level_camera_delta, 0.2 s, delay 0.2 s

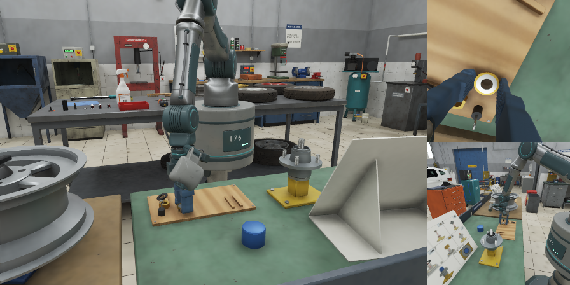R -77 391 722, 4 100 -8, 42 -9 -91, 42. Base. Camera 418, 0 27 96, 100 0 0

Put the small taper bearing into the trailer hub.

R500492500500500500490
